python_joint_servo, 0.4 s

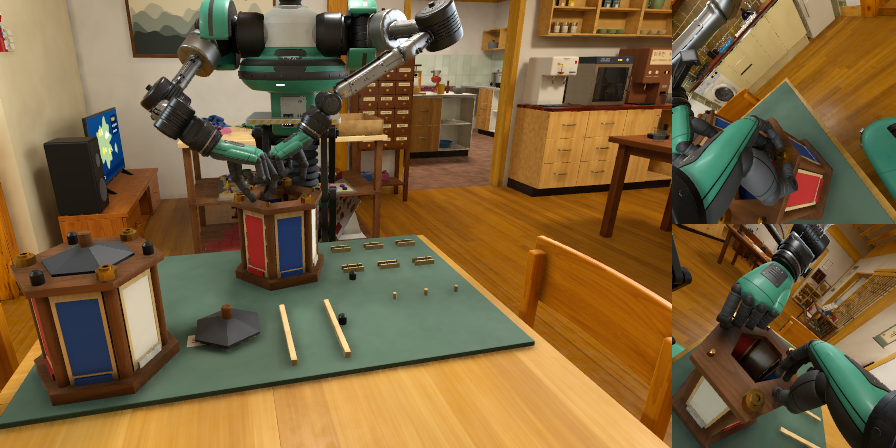R joints 50 21 -45 63 95 -81 -80, 502 -46 212, -4 24 -97, -20 95 25, 14, tips 16 33 124, 24 62 125, 6 62 125, -10 40 66, -21 39 60. L joints 96 35 -124 111 85 -23 -5, 367 0 194, 1 1 -100, -18 98 1, 10, tips 18 -29 107, 18 -64 108, 6 -44 65, -9 -40 58, -21 -40 52. Torso joints 370. Base. Camera 1404 95 468, -94 2 -34, 2 100 0
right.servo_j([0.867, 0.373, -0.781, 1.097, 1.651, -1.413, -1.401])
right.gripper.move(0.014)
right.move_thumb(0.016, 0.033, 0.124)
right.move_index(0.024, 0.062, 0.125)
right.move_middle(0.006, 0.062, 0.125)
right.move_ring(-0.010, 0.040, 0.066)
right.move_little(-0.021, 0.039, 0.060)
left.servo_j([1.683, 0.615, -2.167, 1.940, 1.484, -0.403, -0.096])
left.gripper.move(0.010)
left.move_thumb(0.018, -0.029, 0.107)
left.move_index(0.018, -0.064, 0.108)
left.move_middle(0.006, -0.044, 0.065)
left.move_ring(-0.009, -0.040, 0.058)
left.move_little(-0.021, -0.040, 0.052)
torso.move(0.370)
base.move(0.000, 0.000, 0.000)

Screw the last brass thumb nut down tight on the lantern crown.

right.servo_j([0.861, 0.364, -0.783, 1.068, 1.650, -1.409, -1.424])
right.gripper.move(0.026)
right.move_thumb(0.015, 0.021, 0.126)
right.move_index(0.024, 0.062, 0.126)
right.move_ring(-0.010, 0.041, 0.066)
left.servo_j([1.420, 0.597, -1.838, 1.706, 1.949, -0.823, -1.060])
left.gripper.move(0.000)
left.move_thumb(0.018, -0.037, 0.103)
left.move_index(0.020, -0.053, 0.103)
left.move_middle(0.007, -0.045, 0.062)
left.move_ring(-0.010, -0.041, 0.057)
left.move_little(-0.021, -0.041, 0.052)
